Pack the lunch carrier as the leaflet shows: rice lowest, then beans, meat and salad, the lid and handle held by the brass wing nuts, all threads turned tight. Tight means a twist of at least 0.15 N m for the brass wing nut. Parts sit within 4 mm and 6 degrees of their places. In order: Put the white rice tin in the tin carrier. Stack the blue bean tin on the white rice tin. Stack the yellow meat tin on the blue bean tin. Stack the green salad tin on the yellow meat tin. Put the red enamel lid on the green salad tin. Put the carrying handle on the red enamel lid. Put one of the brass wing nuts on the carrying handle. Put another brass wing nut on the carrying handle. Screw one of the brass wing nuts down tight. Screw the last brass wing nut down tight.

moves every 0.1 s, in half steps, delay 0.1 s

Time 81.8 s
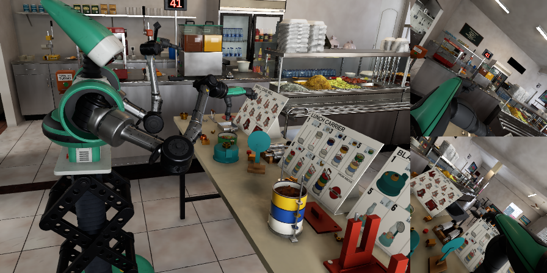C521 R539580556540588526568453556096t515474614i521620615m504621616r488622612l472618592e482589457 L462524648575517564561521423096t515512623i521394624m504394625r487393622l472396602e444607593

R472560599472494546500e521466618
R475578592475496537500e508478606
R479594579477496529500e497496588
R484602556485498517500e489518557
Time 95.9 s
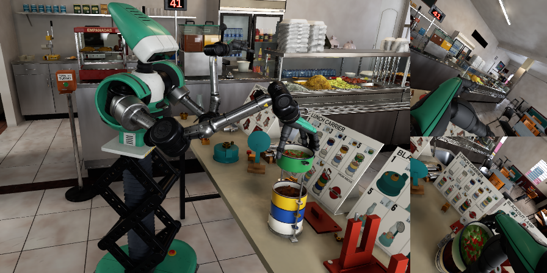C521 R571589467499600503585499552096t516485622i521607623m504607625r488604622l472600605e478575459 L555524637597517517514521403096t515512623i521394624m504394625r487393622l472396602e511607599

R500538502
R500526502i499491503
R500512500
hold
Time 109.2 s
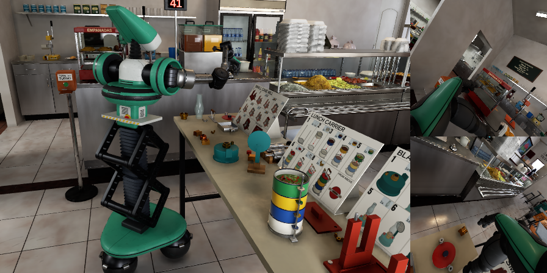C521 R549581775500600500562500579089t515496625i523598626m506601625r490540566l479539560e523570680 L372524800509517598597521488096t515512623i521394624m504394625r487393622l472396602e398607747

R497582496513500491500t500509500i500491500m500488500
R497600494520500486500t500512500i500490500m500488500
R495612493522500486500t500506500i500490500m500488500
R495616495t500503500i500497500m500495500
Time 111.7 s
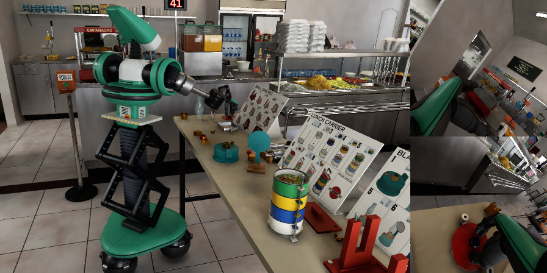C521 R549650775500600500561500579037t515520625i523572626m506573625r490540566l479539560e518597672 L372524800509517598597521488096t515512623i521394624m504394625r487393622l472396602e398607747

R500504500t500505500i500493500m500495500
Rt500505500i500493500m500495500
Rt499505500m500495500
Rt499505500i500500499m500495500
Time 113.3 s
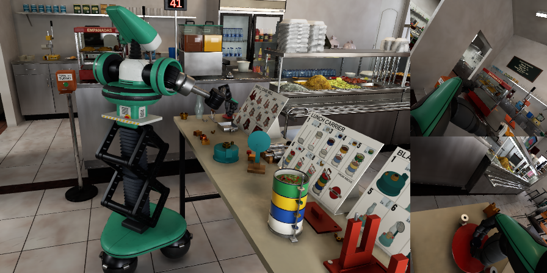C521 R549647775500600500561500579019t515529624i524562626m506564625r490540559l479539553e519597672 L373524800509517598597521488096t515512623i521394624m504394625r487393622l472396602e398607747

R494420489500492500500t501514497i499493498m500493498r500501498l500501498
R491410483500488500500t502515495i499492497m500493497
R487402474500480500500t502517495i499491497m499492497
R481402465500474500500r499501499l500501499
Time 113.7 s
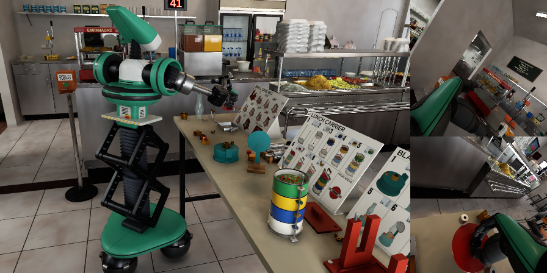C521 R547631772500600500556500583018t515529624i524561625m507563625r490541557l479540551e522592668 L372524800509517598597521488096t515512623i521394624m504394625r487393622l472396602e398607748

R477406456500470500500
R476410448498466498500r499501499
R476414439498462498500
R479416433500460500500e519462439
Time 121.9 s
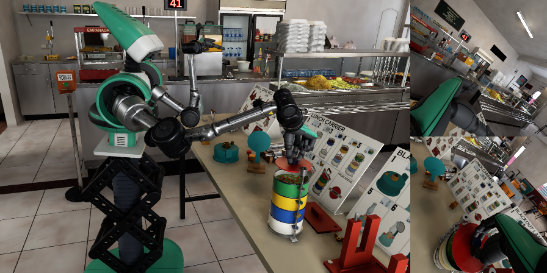C521 R571593464501600501573499569018t515529625i524561625m506563625r490543556l478541551e479574456 L518524666588517544540521411096t515512623i521394624m504394625r487393622l472396602e486607617

R500500502
R501504504
R501508504
R500510502
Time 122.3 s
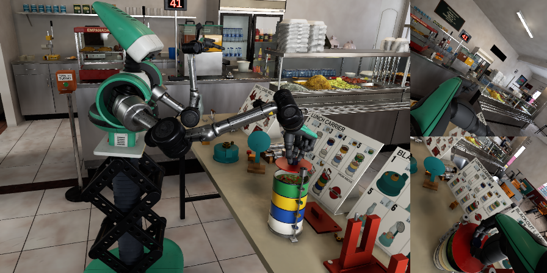C521 R571594465501600501573499569018t515529625i524561625m506563625r490543556l478541551e479575456 L518524666588517544540521411096t515512623i521394624m504394625r487393622l472396602e486607617

R500512500
R500512500
hold
hold
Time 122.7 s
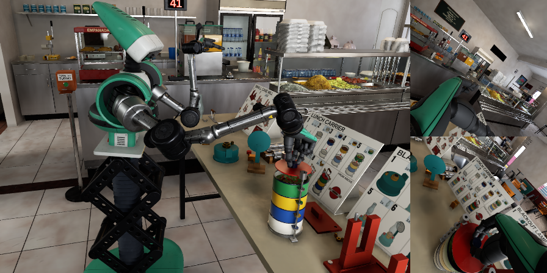C521 R572596465501600501573499569018t515529625i524560625m506563625r490543556l478541551e478576456 L518524666588517544540521411096t515512623i521394624m504394625r487393622l472396602e486607617

hold
R498510500
R498522500
R500528500
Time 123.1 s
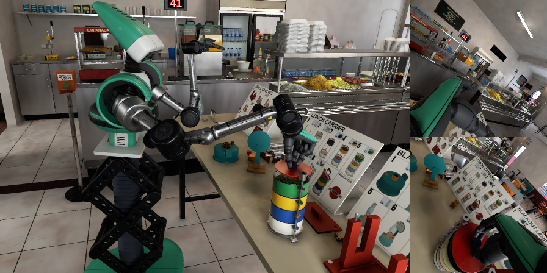C521 R571598465501600501573499569018t515529625i524560625m506563625r490543556l478541551e478576456 L518524666588517544540521411096t515512623i521394624m504394625r487393622l472396602e486607617

R500524500
R500520500
R500516500
R500510500
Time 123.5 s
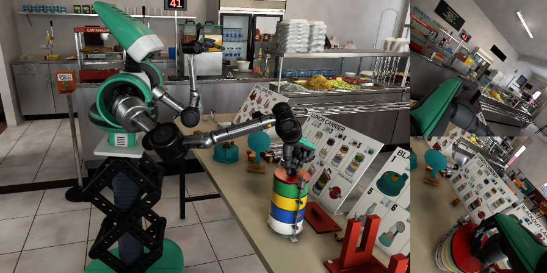C521 R572603465501600501573499569018t515529625i524560625m506563625r490543556l478541551e477578456 L518524666588517544540521411096t515512623i521394624m504394625r487393622l472396602e486607617

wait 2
Rt502513496i498492497m500495498
Rt501504499i499497499m500498499
Rt500499500i500501500m500501500
Rt500499500i500501500
Rt500499500i500502500m500502500
Rt500498500i500502500m500503500
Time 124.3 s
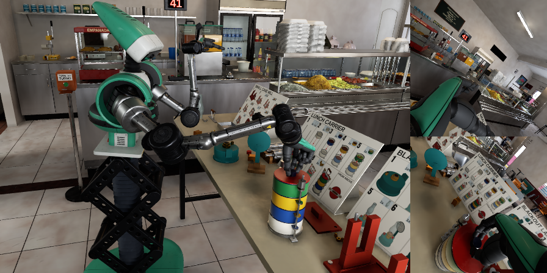C521 R571604465501600501573499569021t515527625i524562625m506564625r490543556l478541551e477579456 L518524666588517544540521411096t515512623i521394624m504394625r487393622l472396602e486607617

Rt500495500i500507500m500506500r500499501l500499501
Rt500490500i500512500m500511500r500500503l501498503
Ri500512500m500510500r500499504l501498505
Rr500497505
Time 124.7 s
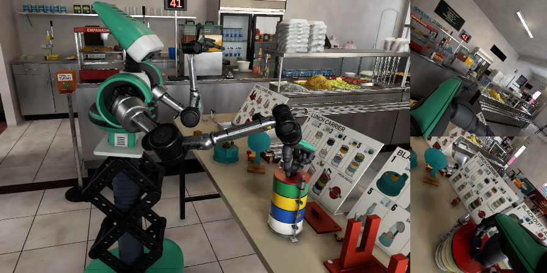C521 R572604465501600501573499569033t515522625i524569625m507571625r490542557l478540552e477579456 L518524666588517544540521411096t515512623i521394624m504394625r487393622l472396602e486607617

Rr500498506
Rl500501503
Rr500501503
Rr500500502l500500503
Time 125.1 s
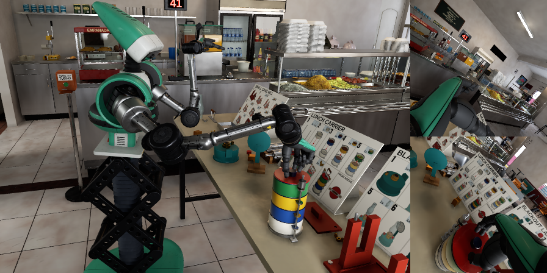C521 R572604465501600501573499569046t515516625i524577625m507577625r490540564l479539556e477579456 L518524666588517544540521411096t515512623i521394624m504394625r487393622l472396602e486607617

hold
hold
R500496500
R500482500
R498464500t500503500i500498500m500497500
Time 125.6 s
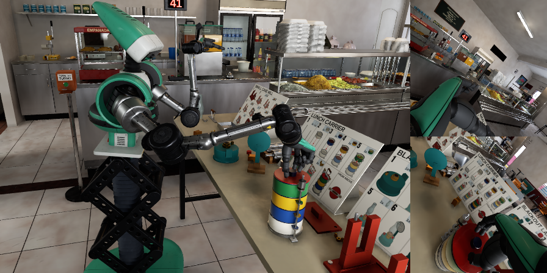C521 R572604465501600501573499569046t515516625i524577625m507577625r490540566l478539559e477579456 L518524666588517544540521411096t515512623i521394624m504394625r487393622l472396602e486607617

R498442500t500504500i500499501m500499500
R499428506t501509499i499496500m500496499r500500498l501500499
R500420533502504498500t500501500i499500500m500499500r500500501l501500500e509472502
R502422565500508492500t500507499i500496499m500496499r500500499
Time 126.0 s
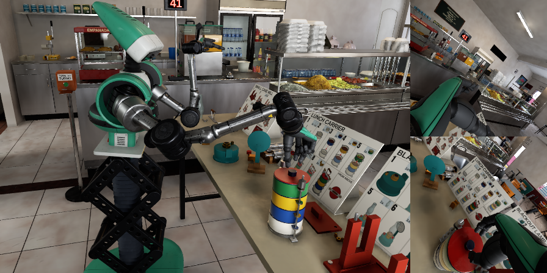C521 R571593465501600501573499569040t515520624i524575626m507575625r490540566l478539559e479575457 L518524666588517544540521411096t515512623i521394624m504394625r487393622l472396602e486607617

R502438593500518478500t499498500i501500500m500499500r500500501l500500501
R500458608501524465500
R496480607506528456500m500501501
R495490599509528451500t500498500
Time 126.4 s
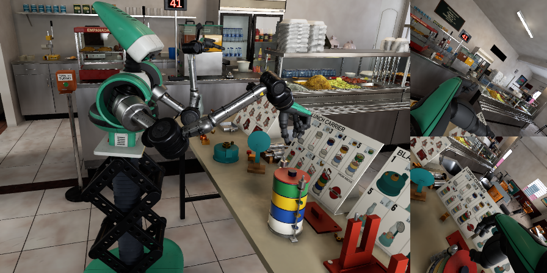C521 R572580482515599500579488560036t515522624i524573625m506573625r490540566l479539559e475575454 L518524666588517544540521411096t515512623i521394624m504394625r487393622l472396602e486607617

R496494596513526453500
R497496600518526456500
R499500612524530465500
R501502622530536478500
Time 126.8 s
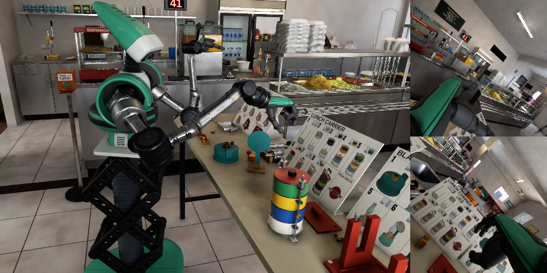C521 R573578502546589502580457542039t515520624i524574625m507574625r490540566l479539560e467581450 L518524666588517544540521411096t515512623i521394624m504394625r487393622l472396602e486607617

R508502625530540498500
R511502622526540519500e606530606
R513502622517540533500e614500625
R511506620509538537500e608478638
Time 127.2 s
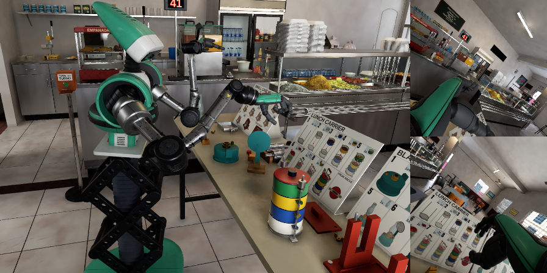C521 R574579528550587506586450510039t515520624i524574625m507574625r490540566l479539560e481591464 L518524666588517544540521411096t515512623i521394624m504394625r487393622l472396602e486607617

R508510627501536535500e591466647
R507514629497534529500e569464648
R505514619497526517500e545466630
R504518603497518507500e524478601
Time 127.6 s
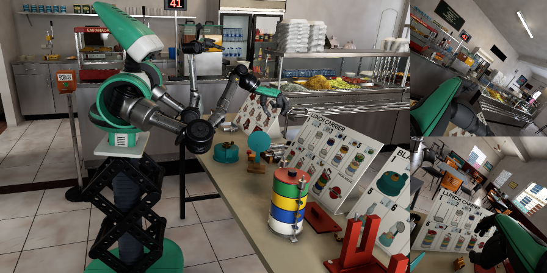C521 R575582553528596498595472485039t515520624i524574625m507574625r490540566l479539560e500585494 L518524666588517544540521411096t515512623i521394624m504394625r487393622l472396602e486607617

R503516577498510500500
R502512553
R501506524
hold
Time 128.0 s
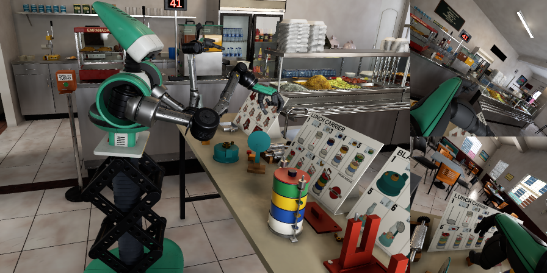C521 R575585570525597494594475477039t515520624i524574625m507574625r490540566l479539560e503581510 L518524666588517544540521411096t515512623i521394624m504394625r487393622l472396602e486607617

R500498500
hold
B500501500
R500500500 B500504502
B500509505
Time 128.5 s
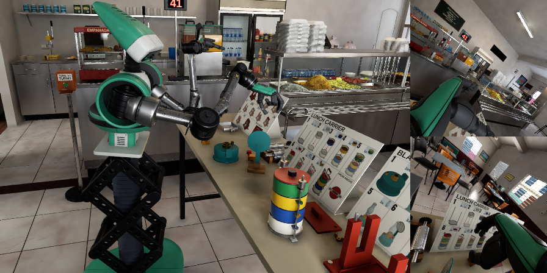C521 R575585571525597494594474477039t515520624i524574625m507574625r490540566l479539560e503581511 L518524666588517544540521411096t515512623i521394624m504394625r487393622l472396602e486607617

B500516510
B500524514
B499530518
B499536521
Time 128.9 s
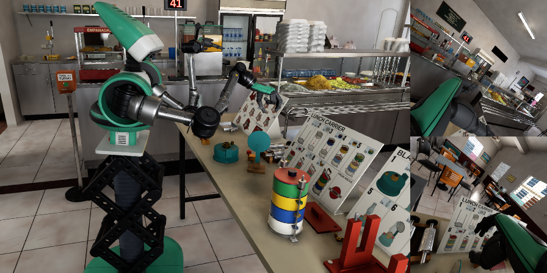C521 R575585580525597495594474479039t515520624i524574625m507574625r490540566l479539560e504581519 L515524673587517546543521412096t515512623i521394624m504394625r487393622l472396602e485607625

B499542524
B499547527
B499551530
B498555532
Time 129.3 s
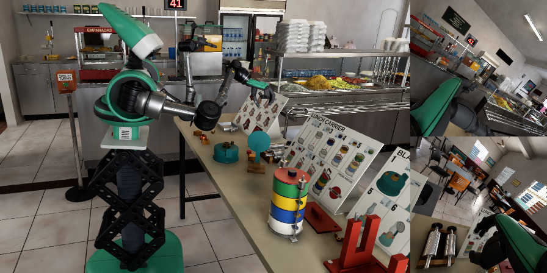C521 R572585607525597497596474486039t515520624i524574625m507574625r490540566l479539560e506581541 L507524696584517552548521415096t515512623i521394624m504394625r487393622l472396602e479607645

B498559534
B498562536
B498564538
B498565538
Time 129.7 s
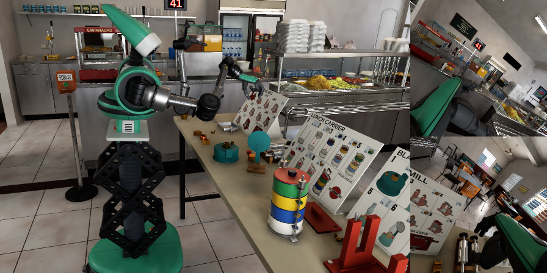C521 R566585645526597499597474495039t515520624i524574625m507574625r490540566l479539560e506581573 L492524728578517560556521420096t515512623i521394624m504394625r487393622l472396602e470607674

B498565538
B498565538
B497564537
B498562536
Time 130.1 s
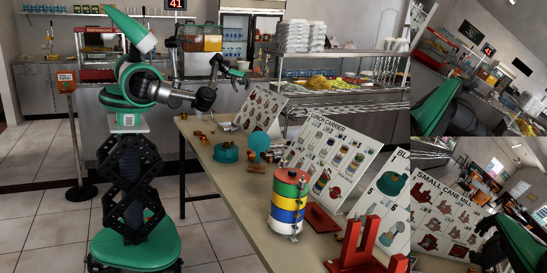C521 R554585688526597502596474506039t515520624i524574625m507574625r490540566l479539560e502581609 L471524762571517568565521427096t515512623i521394624m504394625r487393622l472396602e455607706

B498559535
B498556533
B498552531
B499548528
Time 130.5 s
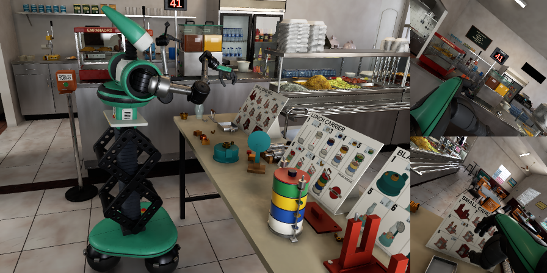C521 R539585725525597504595474516039t515520624i524574625m507574625r490540566l479539560e495581642 L449524791564517575572521433096t515512623i521394624m504394625r487393622l472396602e439607733

B499542525
B499537521
B500530518
B500524514
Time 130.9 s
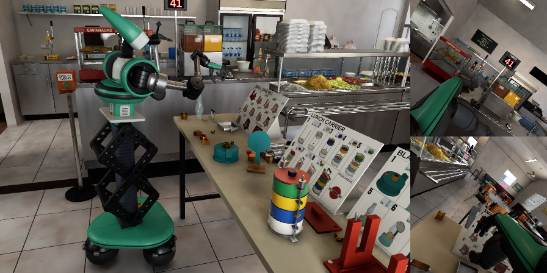C521 R525585752525597506594474523039t515520624i524574625m507574625r490540566l479539560e488581665 L431524810559517579576520439096t515512623i521394624m504394625r487393622l472396602e425607751

B500517510
B500511506
hold
hold
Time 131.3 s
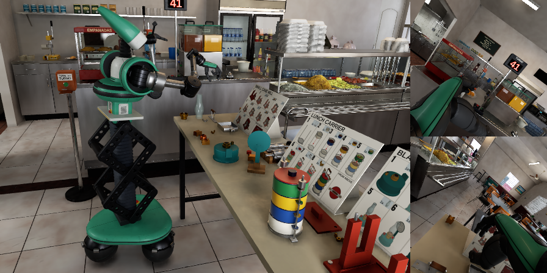C521 R519585763525597507593474525039t515520624i524574625m507574625r490540566l479539560e484581675 L423524818556517581578520441096t515512623i521394624m504394625r487393622l472396602e419607759

hold
hold
hold
hold
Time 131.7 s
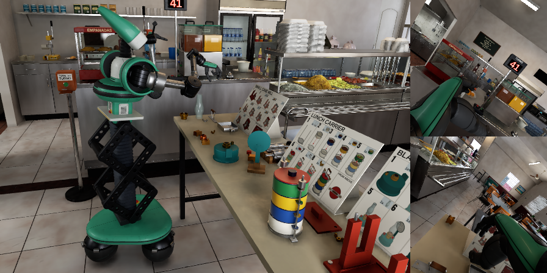C521 R519585762525597507593474525039t515520624i524574625m507574625r490540566l479539560e484581675 L423524817556517581578521442096t515512623i521394624m504394625r487393622l472396602e419607760

hold
hold
hold
R505514507
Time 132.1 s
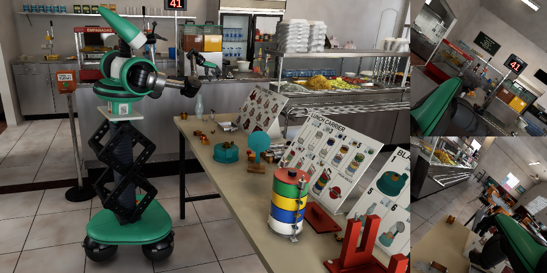C521 R519585762525597507593474526039t515520624i524574625m507574625r490540566l479539560e484581675 L423524818556517581578521442096t515512623i521394624m504394625r487393622l472396602e419607760

R514528518
R525544536
R536550550
R547562562
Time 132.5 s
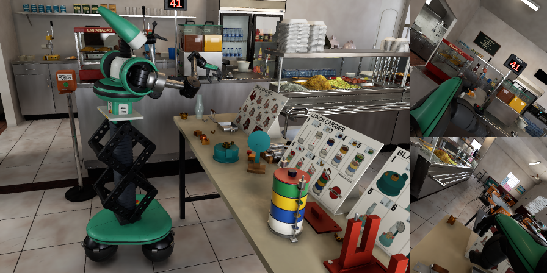C521 R522590766525597507593474526039t515520624i524574625m507574625r490540566l479539560e483582677 L423524818556517581578521442096t515512623i521394624m504394625r487393622l472396602e419607760

R552570567e473480548
R536586552e482482532
R515596524e497494507
R482592481e519522464
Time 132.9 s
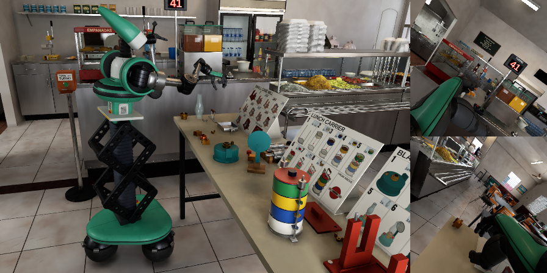C521 R531605778524597506593475526039t515520624i524574625m507574625r490540566l479539560e478579686 L423524818556517581578521442096t515512623i521394624m504394625r487393622l472396602e419607760

R459578447e531544431
R448562433e530552425
R452548440500500500500e520544435
R463536456e512530455
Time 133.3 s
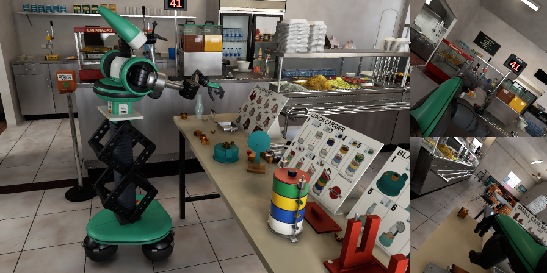C521 R524622771525597507593474525039t515520624i524574625m507574625r490540566l479539560e483586675 L423524818556517581578521441096t515512623i521394624m504394625r487393622l472396602e419607759

R474528472
R487516486
hold
hold
